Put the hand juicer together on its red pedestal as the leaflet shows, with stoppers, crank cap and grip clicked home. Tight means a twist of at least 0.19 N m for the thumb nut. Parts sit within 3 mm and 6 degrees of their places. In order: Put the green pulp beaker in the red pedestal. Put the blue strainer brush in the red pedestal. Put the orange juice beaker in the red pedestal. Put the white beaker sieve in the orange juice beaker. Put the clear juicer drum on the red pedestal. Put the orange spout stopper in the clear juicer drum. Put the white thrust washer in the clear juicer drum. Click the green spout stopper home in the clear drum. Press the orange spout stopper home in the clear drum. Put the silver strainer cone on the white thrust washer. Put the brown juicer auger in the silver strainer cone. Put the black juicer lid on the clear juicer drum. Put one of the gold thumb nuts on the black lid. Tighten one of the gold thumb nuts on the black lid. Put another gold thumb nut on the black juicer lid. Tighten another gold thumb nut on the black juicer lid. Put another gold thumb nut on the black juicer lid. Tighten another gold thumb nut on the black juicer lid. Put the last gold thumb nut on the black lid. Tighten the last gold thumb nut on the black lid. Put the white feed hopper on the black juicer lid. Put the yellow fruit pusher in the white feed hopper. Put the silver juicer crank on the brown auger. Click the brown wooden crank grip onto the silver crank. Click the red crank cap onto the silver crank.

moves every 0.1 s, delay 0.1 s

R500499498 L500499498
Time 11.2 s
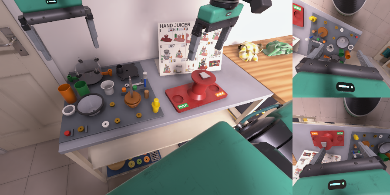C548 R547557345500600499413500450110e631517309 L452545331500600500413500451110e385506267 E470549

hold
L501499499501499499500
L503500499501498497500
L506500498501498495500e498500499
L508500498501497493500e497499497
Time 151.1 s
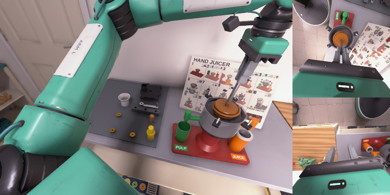C540 R650554268500600499401500512042e646533181 L570555331501600500519499598008e480516354 E536540

L498507500500500500500
L498506500
L498503500
hold
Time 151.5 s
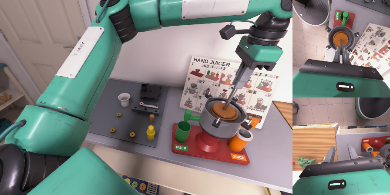C540 R650554268500600499401500512042e646533181 L570558331501600500519500598008e480517354 E536540

hold
L498500500500500500540
L498500500500500500540
L498500500500500500540
L499499499501500500527
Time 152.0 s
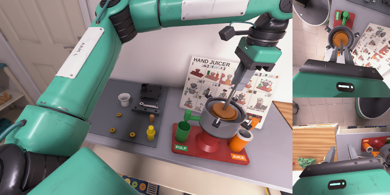C540 R650554268500600499401500512042e646533181 L570558331501600500519500598033e480517355 E536540

hold
L498499499500500500500
L498493500
L498482501e502492495
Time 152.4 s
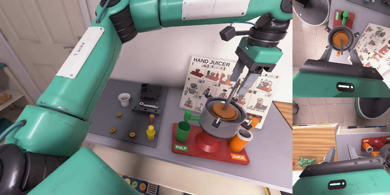C540 R650554268500600499401500512042e646533182 L570558331501600501519499598060e480517355 E536540

L493481507e496492497
L483490518500499500500e486499504
L474504531500497500500e475507511
L468516540500496500500
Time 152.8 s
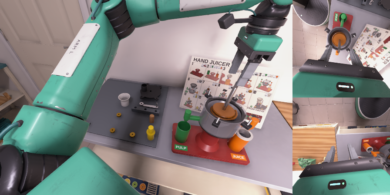C540 R650554268500600499401500512042e646533182 L567552335501600500518499598060e476515355 E536540

L465524543500497500500
L464526543500497500500
L465525542500496500500e465519511
L465525543500496500500e467517508
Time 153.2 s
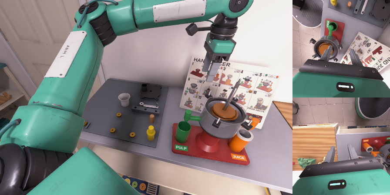C540 R650554268500600499401500512042e646533181 L553562354501600500513499599060e461523361 E536540

L465525543500497500500e469519507
L465526543500497500500e470518505
L466525543500496500500
L465525543500496500500
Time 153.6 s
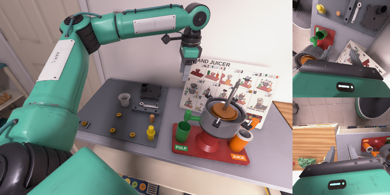C540 R650554268500600499401500512042e646533181 L539574374501600500507500600060e445531364 E536540

L465525543500497500500
L466525542501497500500e479515500
L465525543501496500500e483513500
L466525543500496500500e486514500
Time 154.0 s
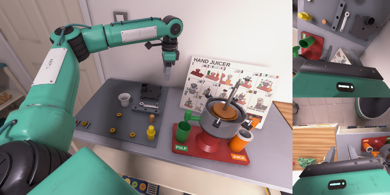C540 R650554268500600499401500512042e646533181 L524585393502600500502500600060e434538365 E536540

L466525542500497500500e489513500
L465525543501496500500
L467526542501496500500
L469528539500497500500
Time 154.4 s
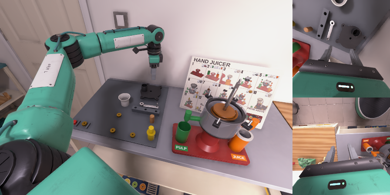C540 R650555268500600499401500512042e646533181 L507599416502600500495500600060e427546365 E536540

L476527530501497500500
L486527517
L495523507501499500500e504506501
L498517501e505504502
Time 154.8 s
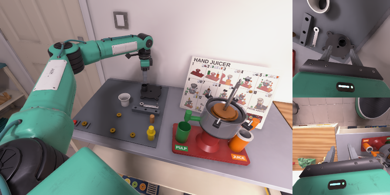C540 R650554268500600499401501512042e646533181 L499611427502600500492500600060e427551365 E536540

L500509499
L500505499
L500503499
hold
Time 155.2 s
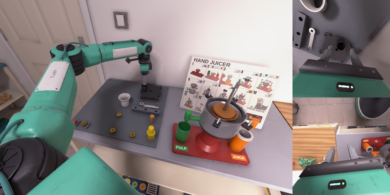C540 R650554268500600499401501512042e646533181 L499616428502600501491499600060e427552366 E536540

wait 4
L500499499
hold
hold
L500499499
hold
L500500499
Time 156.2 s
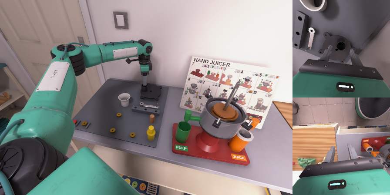C540 R650554268500600499401500512042e646533181 L499616428502600501491499600060e428553366 E536540

L499507499
L499515499500499500500
L499519499
L500518499
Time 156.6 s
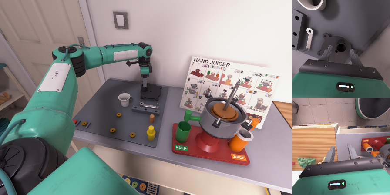C540 R650554268500600499401500512042e646533181 L499621428502600501491500600060e428554366 E536540

L500513499
L500508499500500499500
L500505499
L499503499
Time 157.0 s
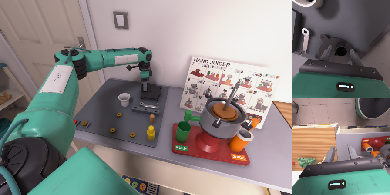C540 R650554268500600499401500512042e646533181 L499627428502600500490500600060e428557366 E536540

hold
hold
hold
L500499499500500500471
hold
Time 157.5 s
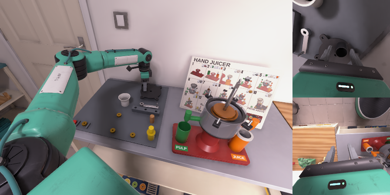C540 R650554268500600499401500512042e646533181 L499627428502600500490500600060e428557366 E536540

hold
hold
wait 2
L499493499
L499483499
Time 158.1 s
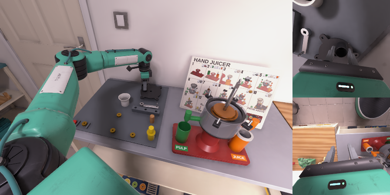C540 R650555268500600499401500512042e646533181 L499627428502600500491500600040e428557366 E536540

L500470499e502487500
L501457497e502483500
L505450490500499500500e501481499
L512451479e500481498
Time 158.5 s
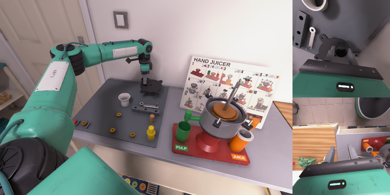C540 R650554268500600499401501512042e646533181 L500612427502600500490500600040e427552366 E536540

L519454469e501482498
L524459464e503484498
L526462461499499500500e507485499
L526463460e511484500
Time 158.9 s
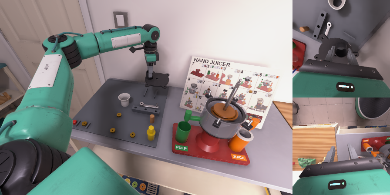C540 R650554268500600499401501512042e646533181 L508594413502600501490500599040e427544364 E536540

L526462460500499500500e512485500
L526462460e513483499
L526463460e517482499
L526462460499499499500e519481499
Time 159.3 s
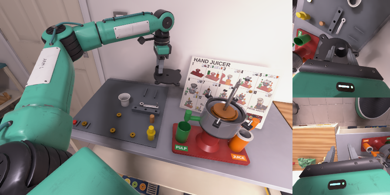C540 R650554268500600499401500512042e646533181 L521575393501600501488500599040e432534364 E536540

L526463461e520480498
L526462461500499500500
L526463461
L525463461
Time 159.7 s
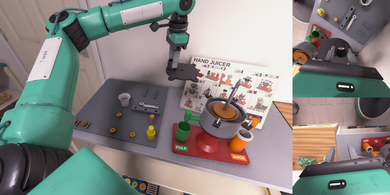C540 R650555268500600499401500512042e646533181 L531561378501600500487500599040e439528363 E536540

L525463461500499499500e527477493
L525463461e528476491
L525462461e530476489
L525462461e531477488
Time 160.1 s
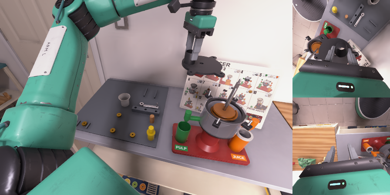C540 R650555268500600499401500512042e646533181 L542545360502600500486500599040e450517359 E536540

L525464461499499500500e529471482
L525465460e529466476
L524476461500499499500e527476480
L522498464e524491490
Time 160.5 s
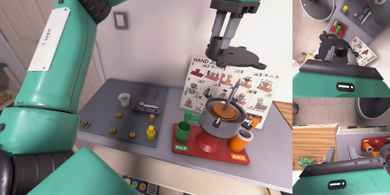C540 R650555268500600499401500512042e646533181 L554530343501600499485501599040e462504351 E536540

L517516474e518501497
L508524487
L501522496
L498516499
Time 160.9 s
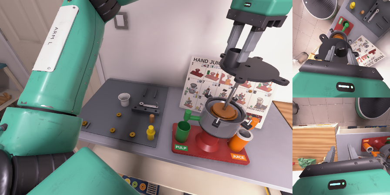C540 R650554268500600499401500512042e646533182 L560537333501600499485501599040e469502349 E536540

L497509499
L498505499500499500500
L499502500
hold
